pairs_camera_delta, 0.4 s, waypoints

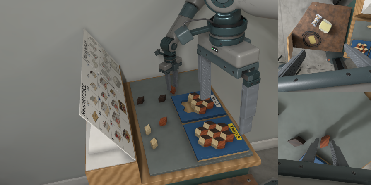R 187 -34 1633, 13 82 55, 76 -44 48, 39. L 184 36 633, 13 82 56, -39 -47 79, 128. Base. Camera 955, -13 -82 -56

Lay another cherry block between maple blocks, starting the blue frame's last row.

R: position x=+0 y=-1 z=+0 grip=-25 | L: position x=+0 y=+0 z=+0 rotation rx=+0.1 ry=+0.0 rz=+0.0 | base forward=+0 left=+0 turn_left=+0.0
